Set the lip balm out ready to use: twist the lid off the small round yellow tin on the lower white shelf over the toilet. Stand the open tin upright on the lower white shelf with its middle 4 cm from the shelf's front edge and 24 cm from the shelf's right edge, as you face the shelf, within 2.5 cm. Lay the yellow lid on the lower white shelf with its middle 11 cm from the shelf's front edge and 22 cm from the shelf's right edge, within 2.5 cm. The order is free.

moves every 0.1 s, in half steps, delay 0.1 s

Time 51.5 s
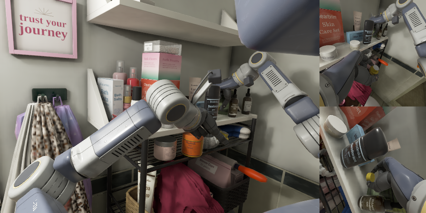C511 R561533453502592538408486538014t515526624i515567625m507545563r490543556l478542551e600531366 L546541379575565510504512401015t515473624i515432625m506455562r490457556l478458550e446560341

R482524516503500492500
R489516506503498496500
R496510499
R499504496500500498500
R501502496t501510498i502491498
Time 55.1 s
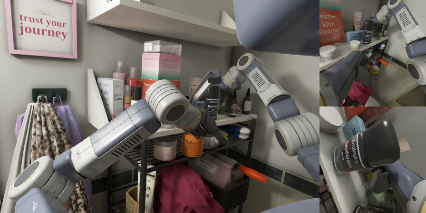C511 R557535457507591541408490538025t517518625i515574626m506543574r490540566l479539559e590532367 L545541379575565510504511401015t515473624i515432625m506455562r490457556l478458550e446560341

R538484463499494510500t498505500i500496500
R549486455495490509500t499504499i500496499
R548490446495488507500t500501500i500498500
R541496441497490504500t500502500i500498500
R532500434500490498500t500506499i500494499m500500499r500500499l500500499
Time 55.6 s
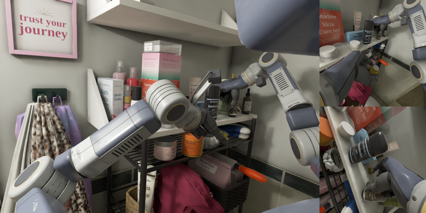C511 R568531446497592538406484531019t515522624i515570625m506543574r490540566l479539559e601539368 L546541379575565510504511401015t515473624i515432625m506455562r490457556l478458550e446560341

R527504425501490492500t500501500i500499500m500501500r500501500l500500501
R521506414501492490500t499500500l500500501
R516504403501492492500t500498500m500500501r500500501e538542491
R497498398494498501500e547526485
R472490399482508512500e545506482
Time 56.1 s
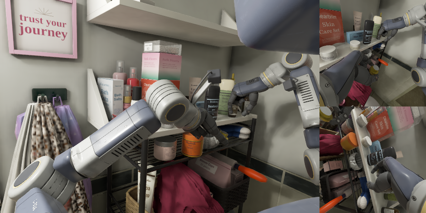C511 R574531423499592540403488523017t515524624i516569625m506544574r490540566l479539560e612552367 L546541379575565510503511401015t515473624i515432625m506455562r490457556l478458550e446560341

R458484401475514519500e543494480
R452482400474514523500e541484480
R452488402472516524500e544486476
R451498406468516526500e544492474
R452504412468516528500e531506482
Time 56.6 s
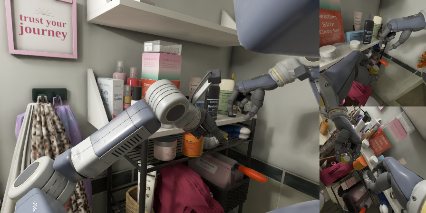C511 R563528396485597520411478540017t515524624i516569626m506543574r490540567l479539560e625551361 L546541379575565510504511401015t515473624i515432625m506455562r490457556l478458550e446560341

R457506423470516526500e507518497
R460510440479512517500e495518503
R459518460489506508500e493516505
R465516475
R476514482
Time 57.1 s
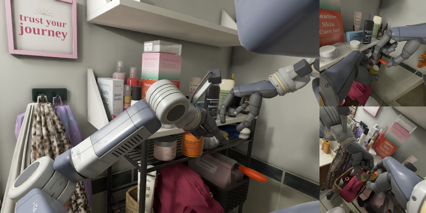C511 R551531379471596504420473553017t515524624i516569626m506543574r490540567l479539560e628554359 L546541379575565510504511401015t515473624i515432625m506455562r490457556l478458550e446560341

R489508490500500502500
hold
hold
hold
R496512497
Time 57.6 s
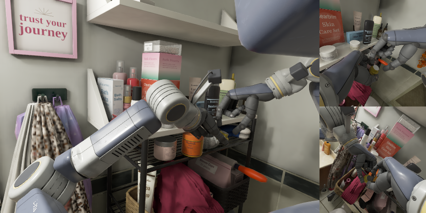C511 R549532378470595503420473554017t515524624i516569626m506543574r490540567l479539560e627556360 L546541379575565510504511401015t515473624i515432625m506455562r490457556l478458550e446560341

R492520499
R492522501
R494522499 Lt501481495
R498514498
hold
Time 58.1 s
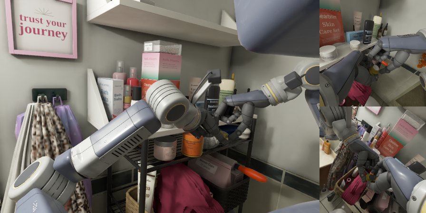C511 R547537379470595503420473553017t515524624i516569626m506543574r490540567l479539560e627559360 L546541379575565510504511401015t515473624i515432625m506455562r490457556l478458550e446560341

hold
Rt500508501i500492500
Rt500501500i500498499r500500499
Rt500506499i500493498m500500498r500500498l500500498
Rt500505500i500495500m500501500r500500499l500501500
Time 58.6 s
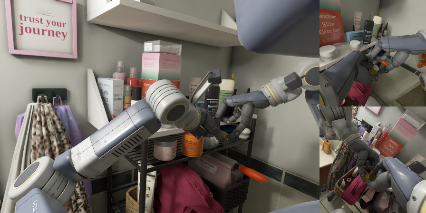C511 R547537379470595503420473553011t515528624i516565625m506543574r490540566l479539560e627560360 L546541379575565510504511401015t515473624i515432625m506455562r490457556l478458550e446560341

Rt500503500i500498501m500500501
Rt500499500i500501500m500500501r500500501l500500501
Rt500504498i501496498m500500498r500500499l501500499
Rt500509497i501492497m500500497r500500497l501500497
Rm500500497
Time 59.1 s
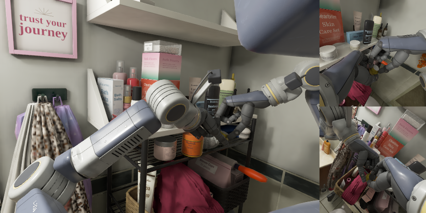C511 R547537379470595503420473553009t515530624i516563625m506544573r490540565l479539559e627560360 L546541379575565510504511401015t515473624i515432625m506455562r490457556l478458550e446560341

Rt501510498i501491498m500500497r500500497l501500497
Rt501509498m500500497r500500497
Rm500500497l500500498
Rt501510498i501490497m500500497r500500497l500500498
Lt501490498i501509498
